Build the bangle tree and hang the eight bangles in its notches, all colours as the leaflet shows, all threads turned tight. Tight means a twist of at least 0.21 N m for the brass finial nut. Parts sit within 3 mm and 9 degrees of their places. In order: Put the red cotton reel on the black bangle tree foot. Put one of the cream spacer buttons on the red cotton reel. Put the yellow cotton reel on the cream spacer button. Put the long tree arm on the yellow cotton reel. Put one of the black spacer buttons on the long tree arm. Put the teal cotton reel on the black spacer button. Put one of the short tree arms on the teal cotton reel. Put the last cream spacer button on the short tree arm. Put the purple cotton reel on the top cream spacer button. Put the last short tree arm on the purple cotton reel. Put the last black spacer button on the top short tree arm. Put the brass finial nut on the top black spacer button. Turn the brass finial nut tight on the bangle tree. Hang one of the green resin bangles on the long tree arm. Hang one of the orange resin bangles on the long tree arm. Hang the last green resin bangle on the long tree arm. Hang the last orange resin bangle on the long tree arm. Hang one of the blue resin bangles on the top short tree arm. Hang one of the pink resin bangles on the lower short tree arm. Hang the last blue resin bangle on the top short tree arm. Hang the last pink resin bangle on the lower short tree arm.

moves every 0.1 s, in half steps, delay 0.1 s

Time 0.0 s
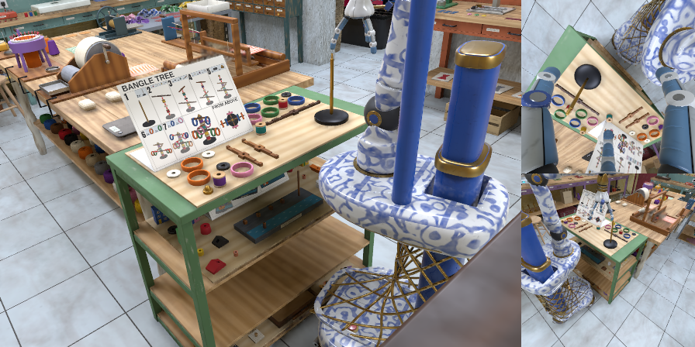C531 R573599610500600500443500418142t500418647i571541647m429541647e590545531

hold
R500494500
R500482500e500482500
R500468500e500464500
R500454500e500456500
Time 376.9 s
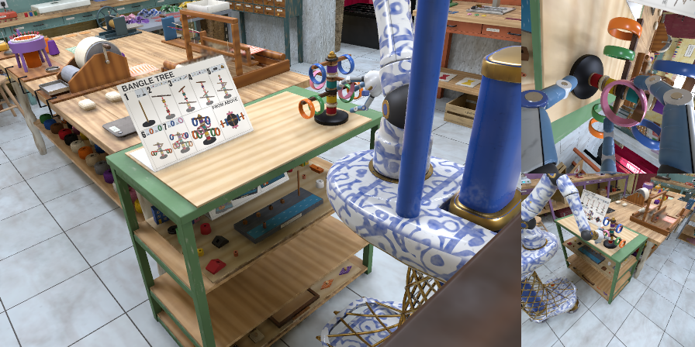C531 R569644618433552554488422561088t500442647i547523647m460524646e578546551

Rt500497500m499501499
Rt500496500i502501500m498501500
Ri503502500m497502500
Rt500500499i503503500m494503500
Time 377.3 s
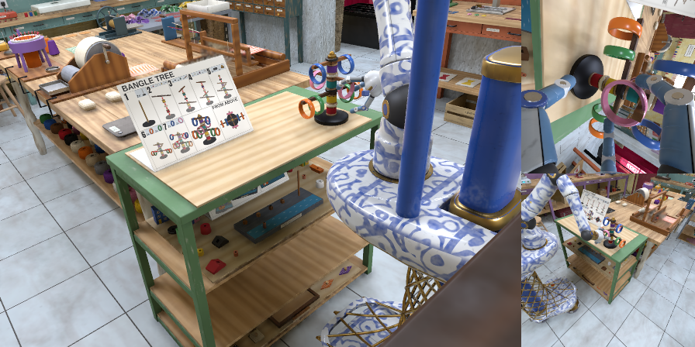C531 R569644618433552554488422561092t500439647i549524647m460525646e578546551

Rt500503500i501504500m491504501
hold
R501498496i500503500
R512488485t500495500i505504500m493504500
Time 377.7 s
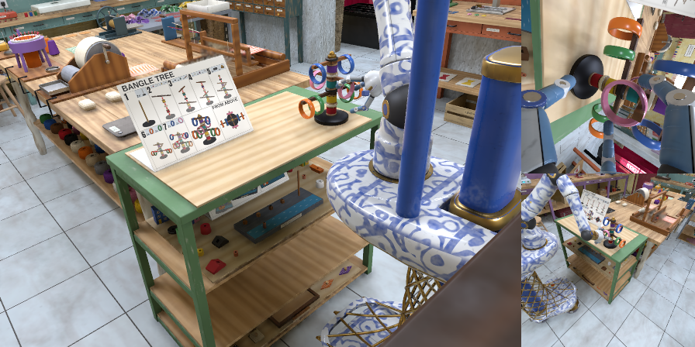C531 R569644618433552553488422561100t500440647i551527647m452528647e578546551

R525476471t500489500i510507500m489506500
R539464454t500484500i513508500m486508500
R545460446t500483500i515509500m485508500
R537466454t500491500i511507499m488506499
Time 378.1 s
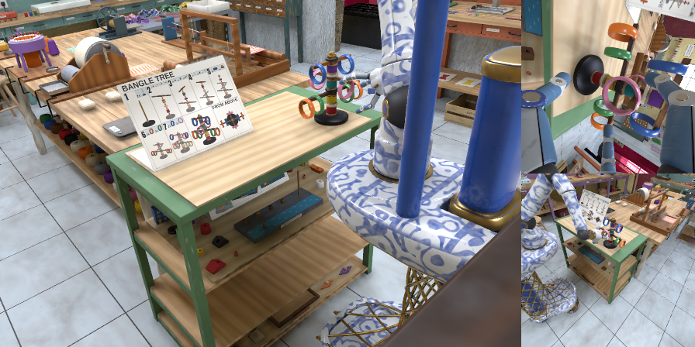C531 R574640612434552554488422561123t500430647i560534647m441535647e580541546

R526476467t500494500
R512488483
hold
hold
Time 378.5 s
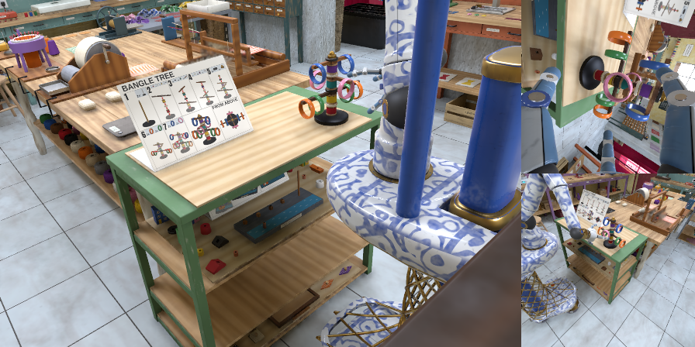C531 R580634604433552554488422561142t500418647i571541646m429541646e583537540

hold
hold
hold
hold
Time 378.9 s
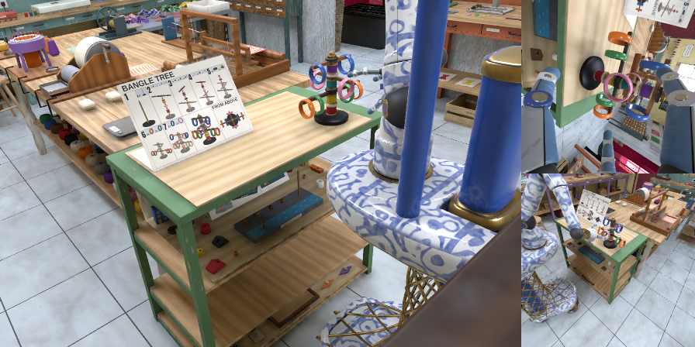C531 R580634604433552554488422561142t500418647i571541646m429541646e583537541

hold
hold
hold
hold
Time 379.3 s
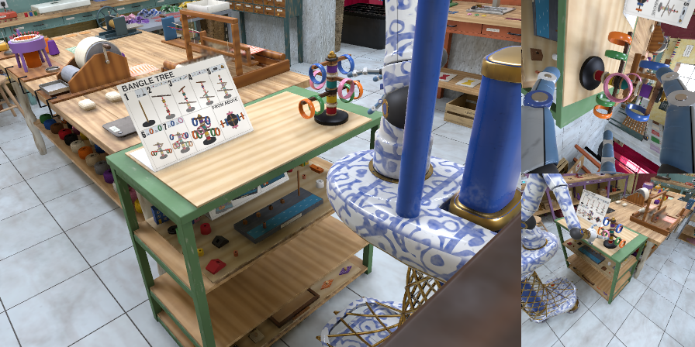C531 R580634604433552554488422561142t500418647i571541646m429541646e583537541

done
